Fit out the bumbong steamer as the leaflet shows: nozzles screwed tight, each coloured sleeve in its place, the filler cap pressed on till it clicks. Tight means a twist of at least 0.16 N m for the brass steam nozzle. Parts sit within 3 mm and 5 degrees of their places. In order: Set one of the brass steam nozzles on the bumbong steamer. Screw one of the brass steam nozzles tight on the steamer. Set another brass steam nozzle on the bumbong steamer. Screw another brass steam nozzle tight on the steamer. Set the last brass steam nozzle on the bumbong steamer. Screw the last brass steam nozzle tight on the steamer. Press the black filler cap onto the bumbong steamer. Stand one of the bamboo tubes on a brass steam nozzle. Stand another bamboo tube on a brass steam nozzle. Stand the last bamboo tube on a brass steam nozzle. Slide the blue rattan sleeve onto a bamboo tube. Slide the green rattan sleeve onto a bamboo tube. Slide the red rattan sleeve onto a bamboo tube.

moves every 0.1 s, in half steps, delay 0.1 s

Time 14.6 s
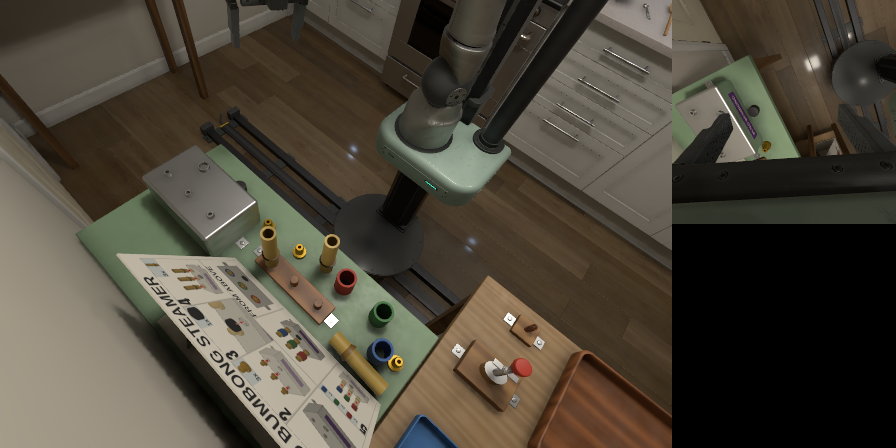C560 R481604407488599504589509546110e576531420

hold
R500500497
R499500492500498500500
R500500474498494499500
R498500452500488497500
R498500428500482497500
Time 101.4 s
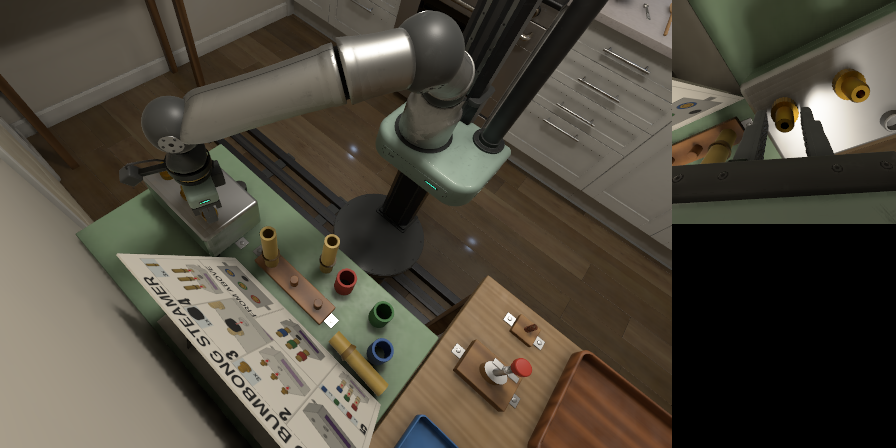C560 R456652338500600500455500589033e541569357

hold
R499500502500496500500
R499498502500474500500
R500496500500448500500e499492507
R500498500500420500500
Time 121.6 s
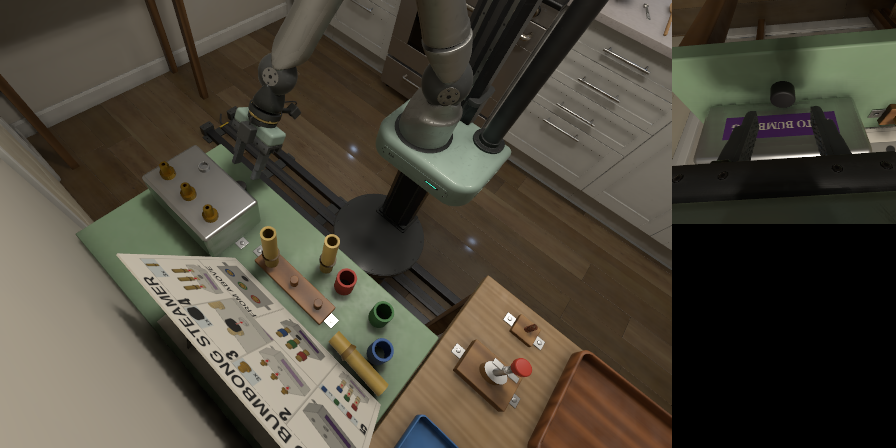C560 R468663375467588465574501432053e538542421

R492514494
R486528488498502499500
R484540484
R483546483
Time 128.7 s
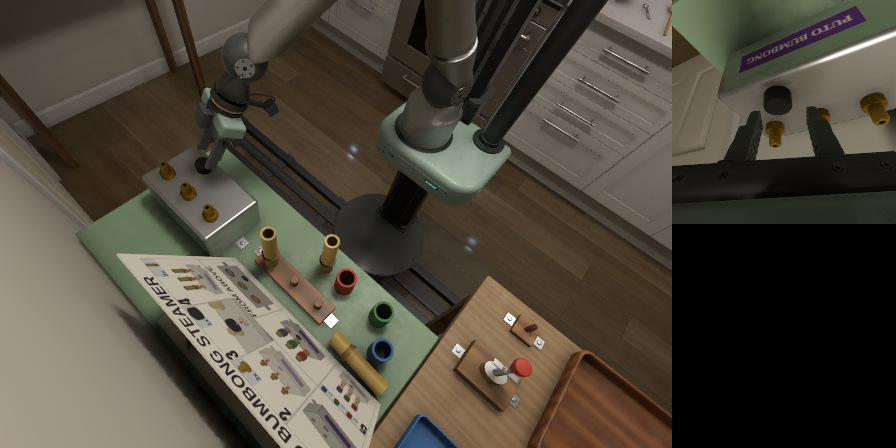C560 R451645367457587477546500411045e544541403

R564468444500490500505
R579482430500488500500
R584496427500488500500
R585500425500488500500
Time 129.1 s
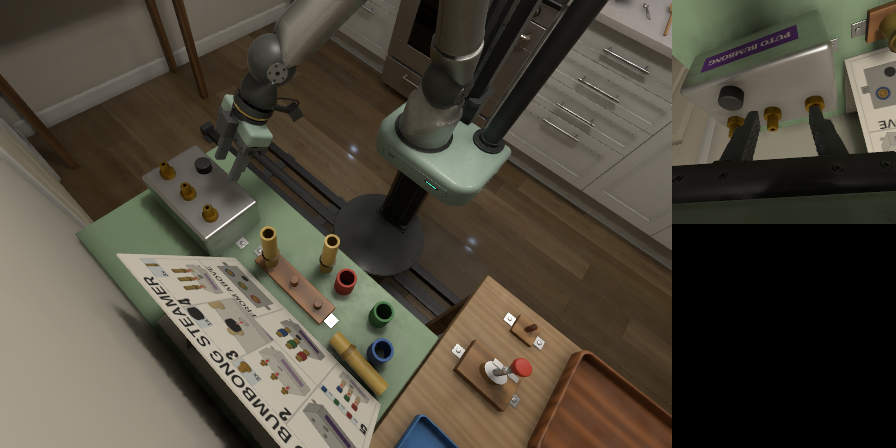C560 R466640354459587474553500415050e555537402

R585500425499486502500
R584500427500486500500
R580500429500488500500
R568502440500490500500
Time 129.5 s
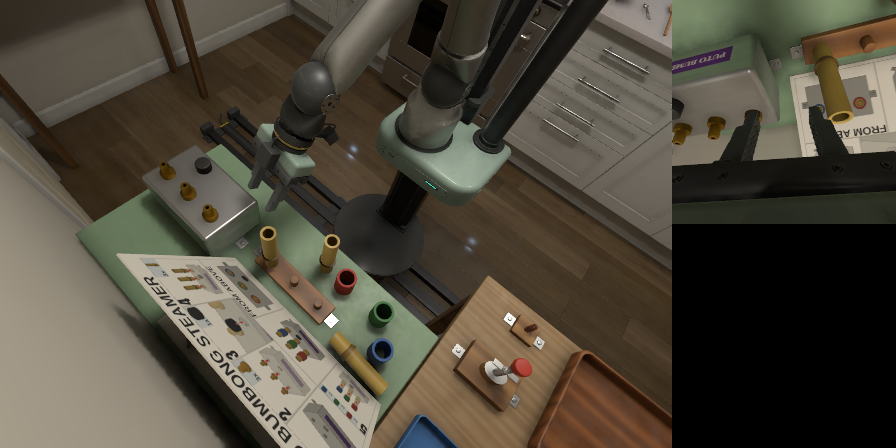C560 R484639338461587470561500421050e564535401

R554500454500492500500
R533498473498494499500
R516500487
R504502495
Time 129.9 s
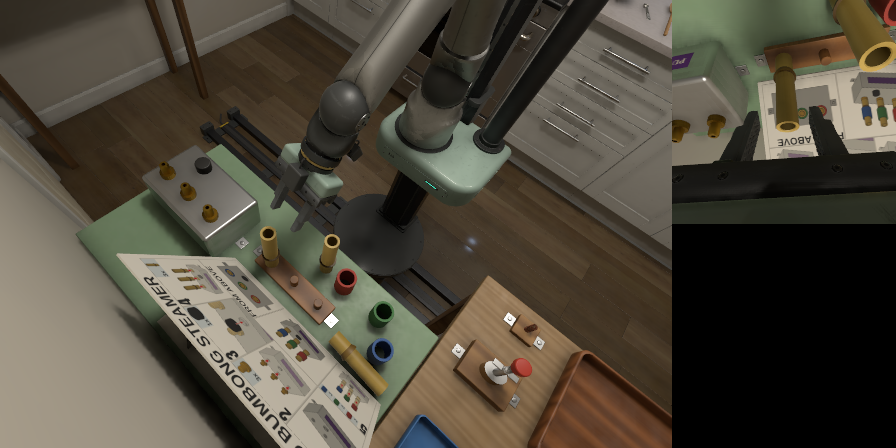C560 R494639329463587467566500424050e568534399

hold
hold
R500498500
R500500500
R497506497
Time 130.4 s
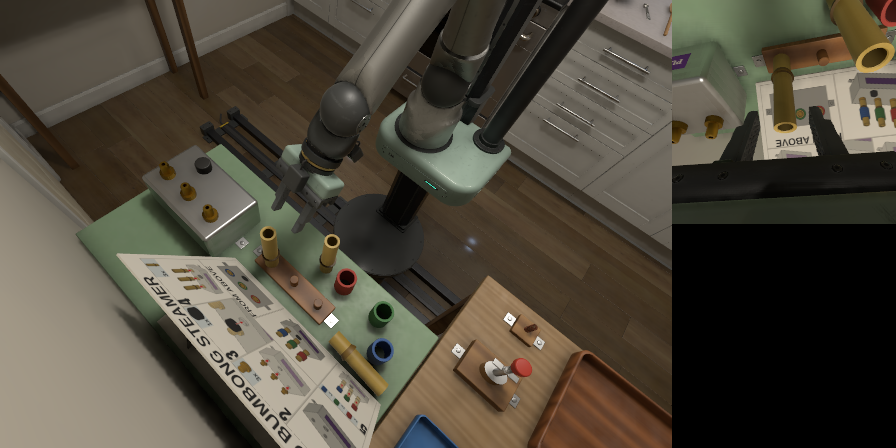C560 R495640329463587467566500425050e568534399

R492516494
R486530488
R479542485
R477550481
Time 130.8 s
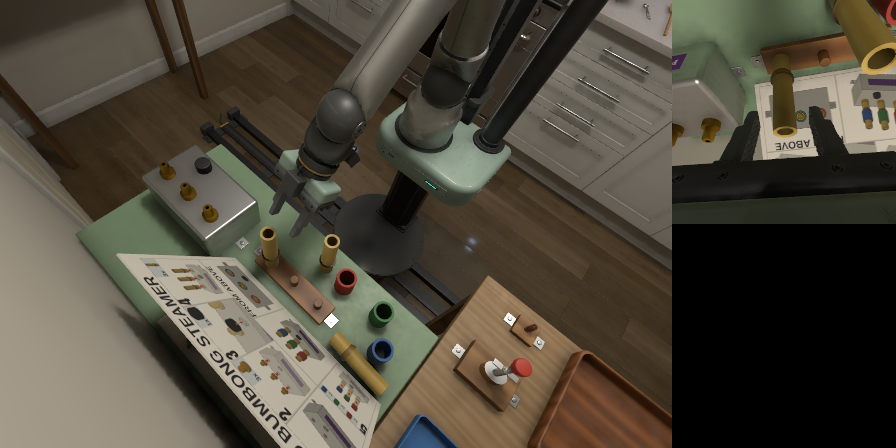C560 R492644327463587468566500425050e564537394

R477552481
R478550482
R478546482
R485534487
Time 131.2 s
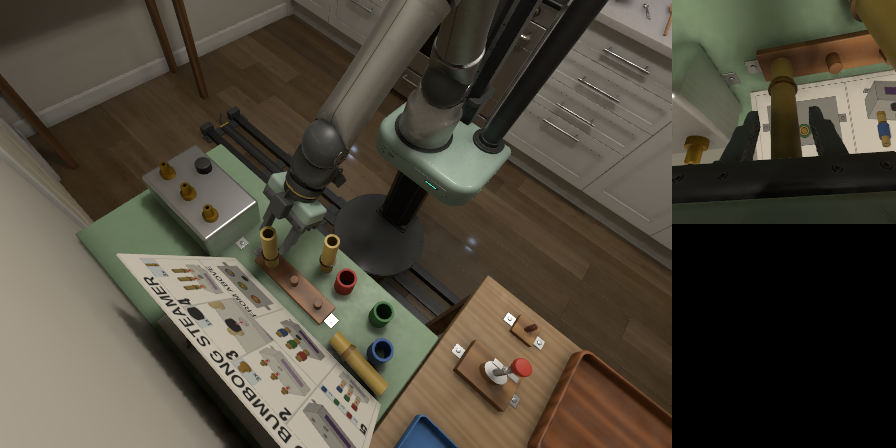C560 R488654324463587468566500425050e557541387

R494520492
R497508497
hold
hold
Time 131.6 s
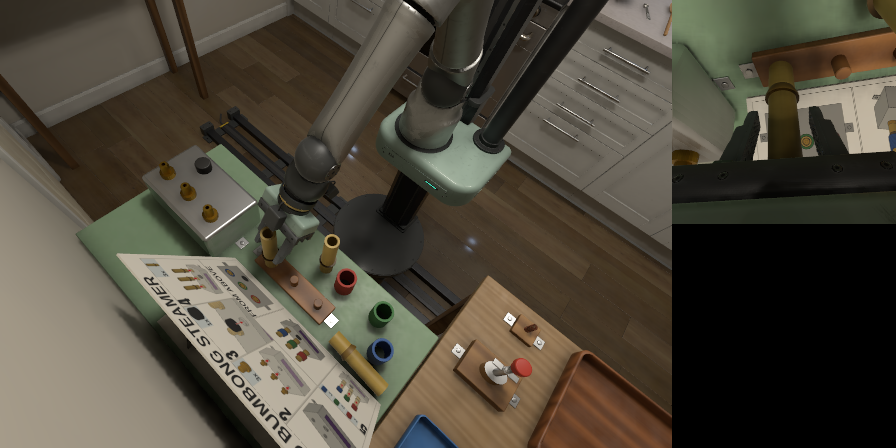C560 R486660322463587467566500425050e554544383

R500500500502500501460
R500500500502500501460
R501500498500500500464
hold
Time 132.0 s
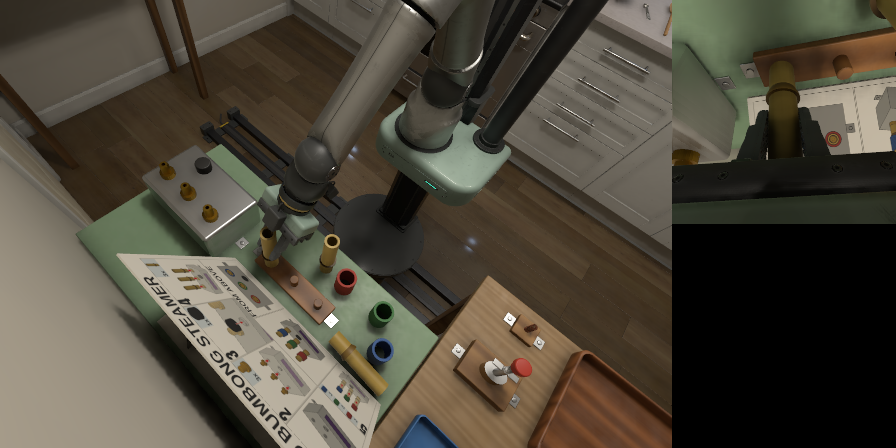C560 R486660322463587468566500425029e554544383

hold
hold
R500492500
R500478500
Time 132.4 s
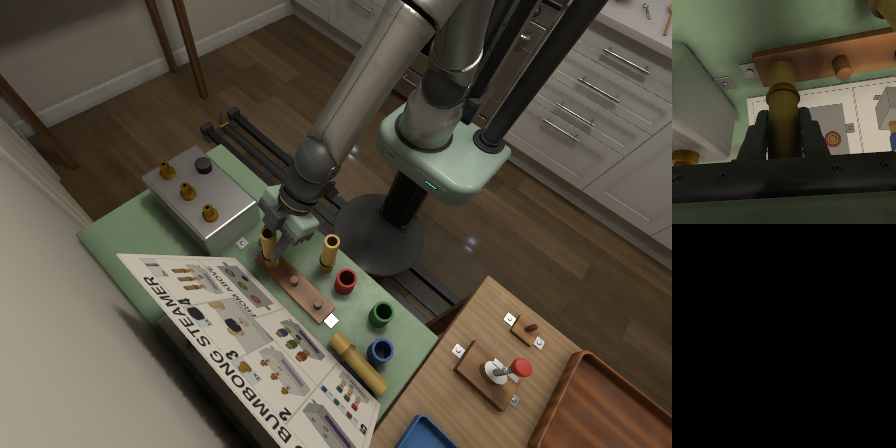C560 R486660322463587468566500424029e554544383

R500450500
R496426502
R484410513500502500500
R467402524500504500500
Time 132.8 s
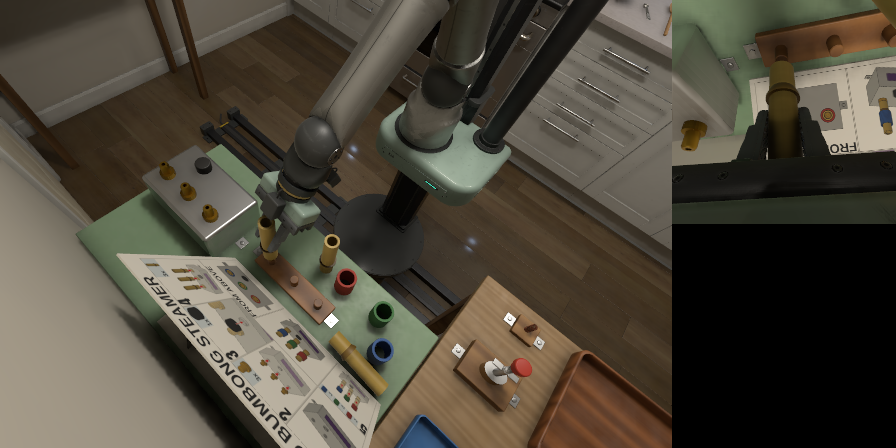C560 R485647322463587468566500424029e558540388

R441408542500506500500
R419422557500510500500
R403450567500512500500
R397474571500512500500
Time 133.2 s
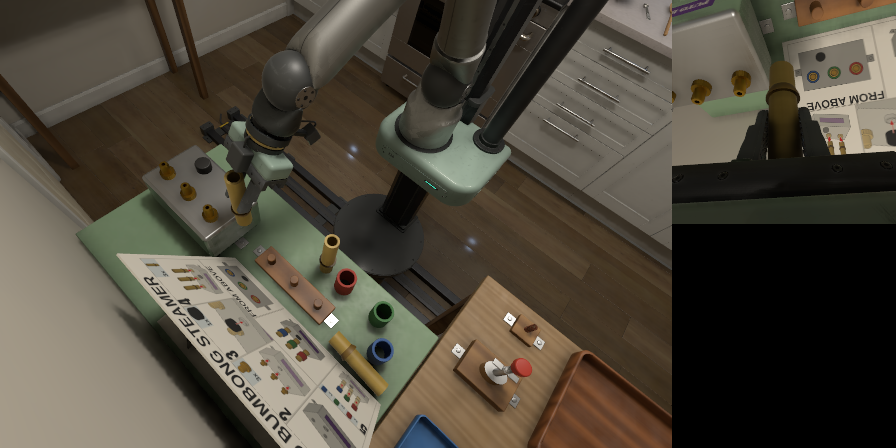C560 R471628332461587470561500421029e560537397

R396492572500512500500
R397498573500514500500
R397500573500514500500
R400500570500512503500
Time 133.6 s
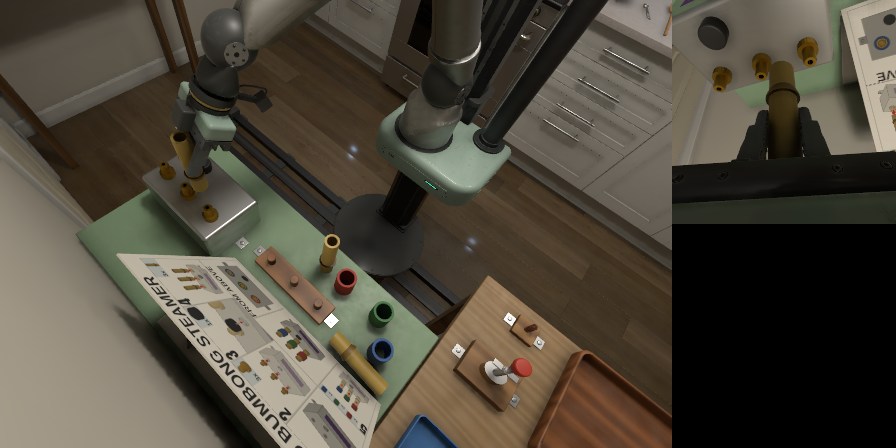C560 R448626349459587474553500415029e550540398

R412500562500510503500
R429500551500510500500
R455500533
R480500515
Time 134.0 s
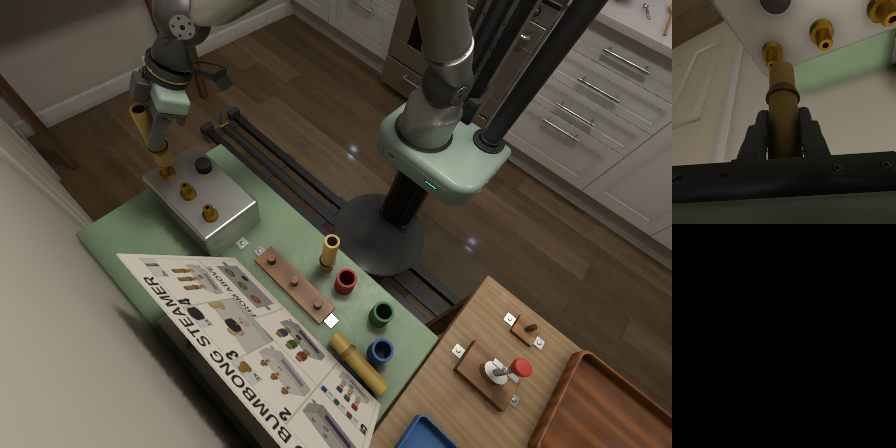C560 R430627361457587477546500411029e538545399

R493498505
hold
R500500500500502500500
hold
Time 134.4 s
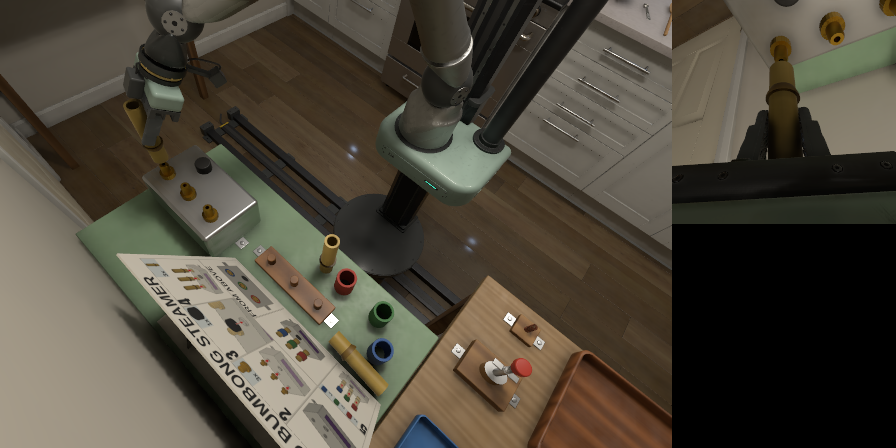C560 R428626362456587477546500411029e536546399

hold
R500502500
R501506498
R500516497
R498524499
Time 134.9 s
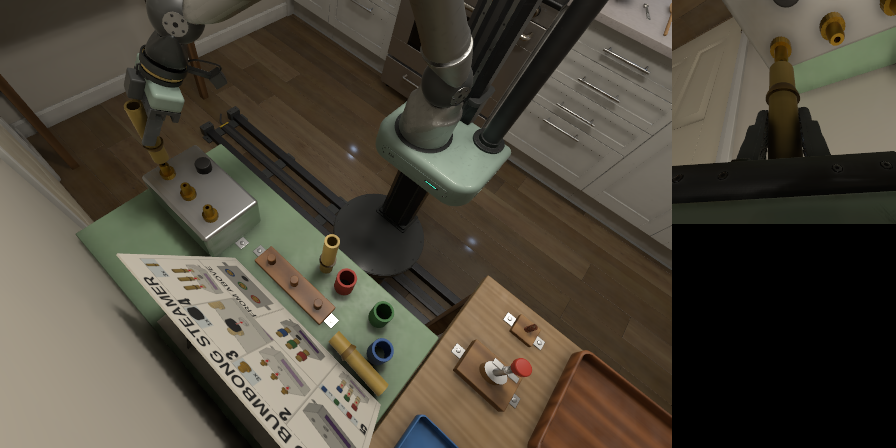C560 R428627362456587478545500411029e536546399

R500530500
R500532500
R500530500
R500528500
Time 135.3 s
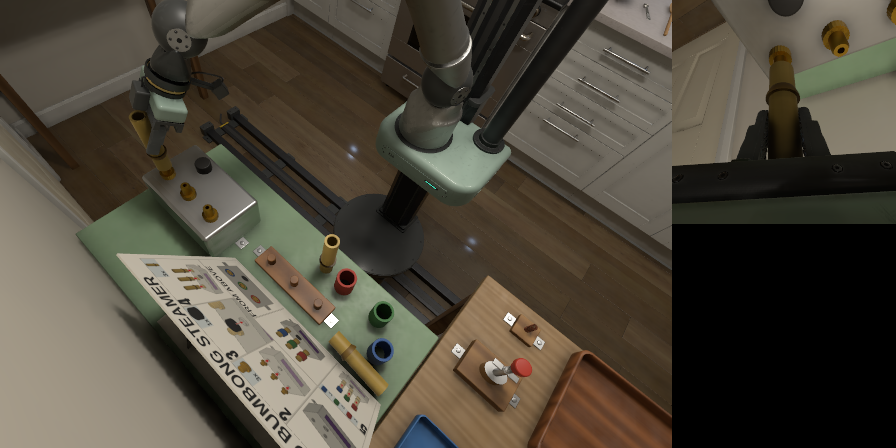C560 R428633362456587478545500411029e534547398

R500518500
R500510500
hold
hold
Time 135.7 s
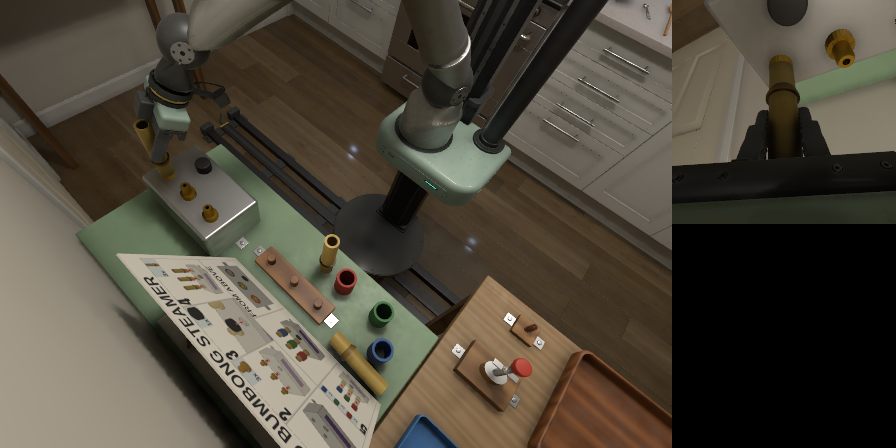C560 R428637362456587478545500411029e533548398

R500502500500500500513
hold
hold
hold
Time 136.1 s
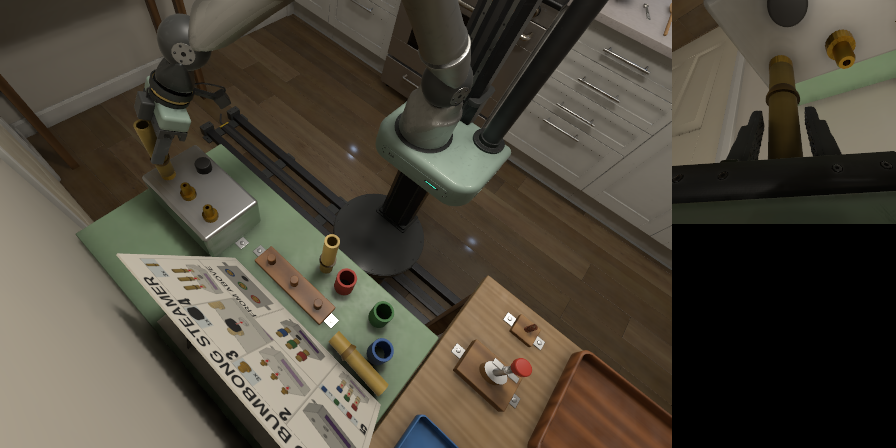C560 R428638362456587478545500411042e533548398

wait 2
R506492502
R511480506
R519460511
R527450512
R530458507500498500500
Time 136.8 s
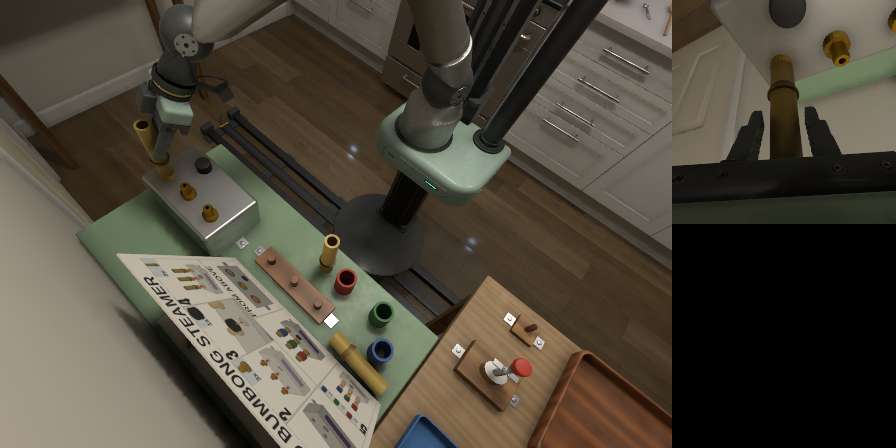C560 R431631364456587478545500411042e539544400

R534476497500496500500
R555490481501490498500
R579496467501486498508
R599500460501482498500
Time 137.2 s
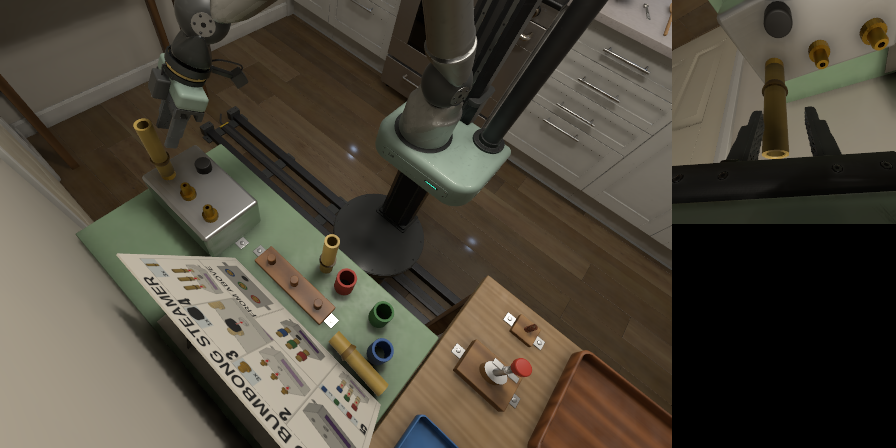C560 R440627362457587476549500413042e545541402

R612502456501478498500
R619500453501478498500
R619500451500478497500
R619500451500478497500
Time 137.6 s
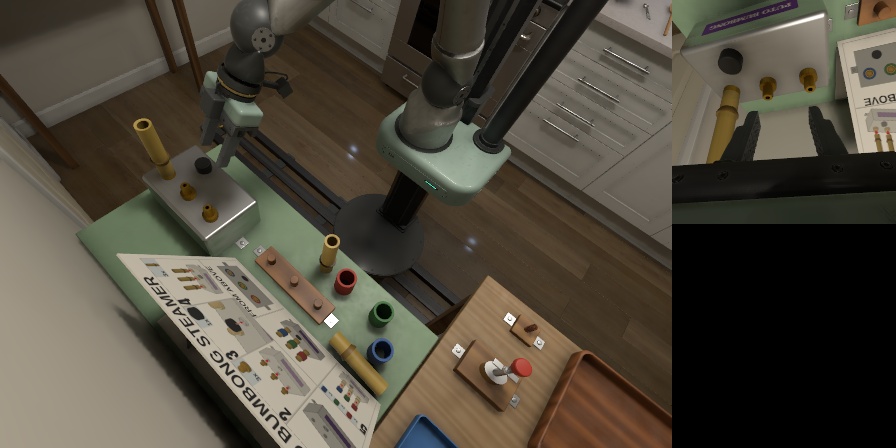C560 R463627353461587471562501421050e559535406

R618500452501478498500
R618500452503478497500
R618504452503478497500
R618518452501478498500
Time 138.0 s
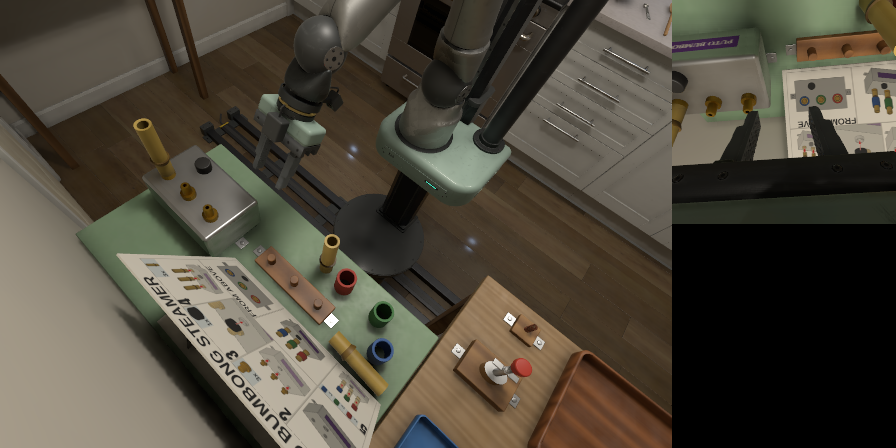C560 R490627342468588465574500433050e572532411

R614534454501480498500
R600554461501482498500
R581566468501484498500
R552554478500490497500
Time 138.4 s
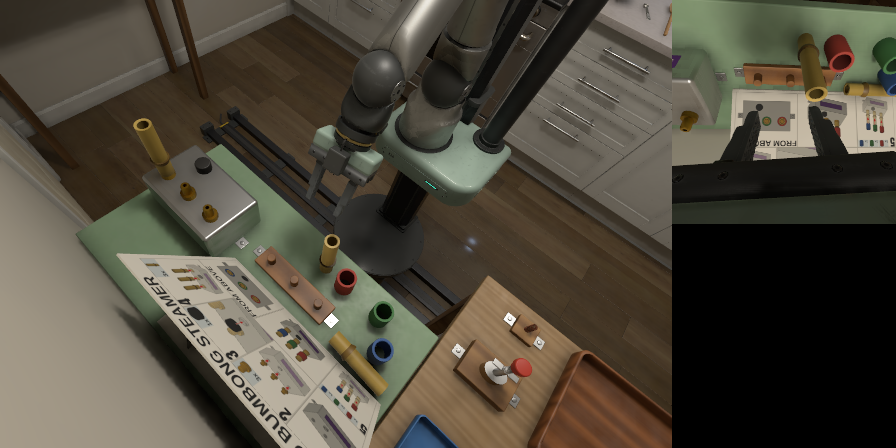C560 R514634332474589462583501445050e577531413

R527530489
R510512498500498500500
hold
hold
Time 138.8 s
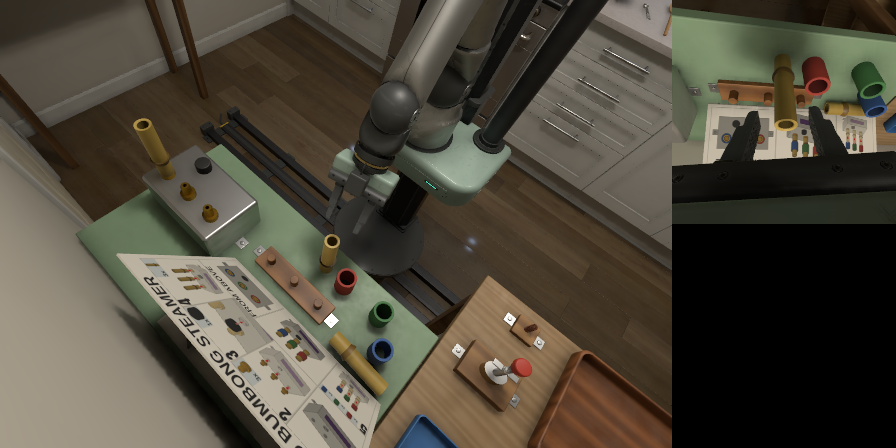C560 R522642330476589461586500449050e575532410

hold
R498506496
R495516493
R490532487
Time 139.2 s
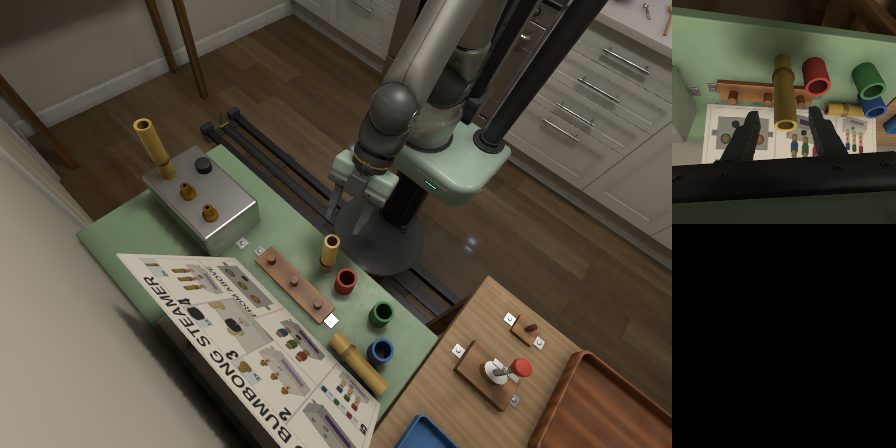C560 R521643329476589461586500449050e574532408

R488544480
R486550476
R485552477
R487552479
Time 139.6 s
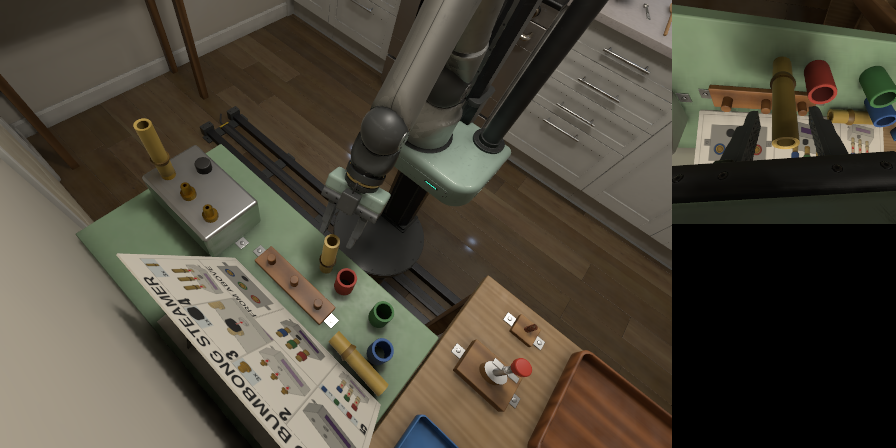C560 R519653324476589461586500449050e565535398

R488548480
R492534485
R495520491
R498510496
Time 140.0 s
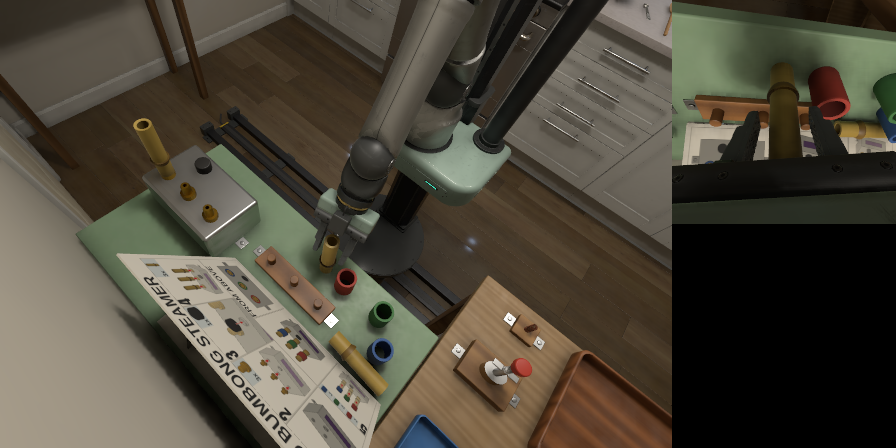C560 R516662321476589461586500449050e560539390

hold
hold
R500498500498500499460
R500500500498500499460
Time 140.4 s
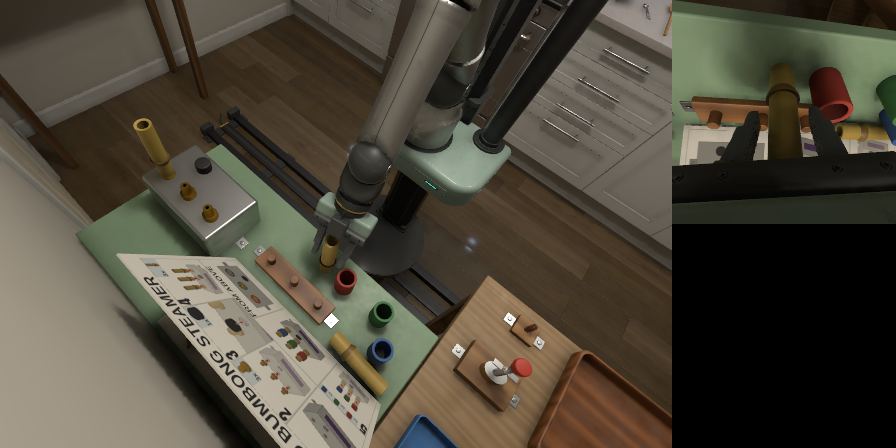C560 R516663320476589461586500449050e560539390

R499500502500500500460
R500500500500500500490
R500500500500500500490
R500500500500500500490
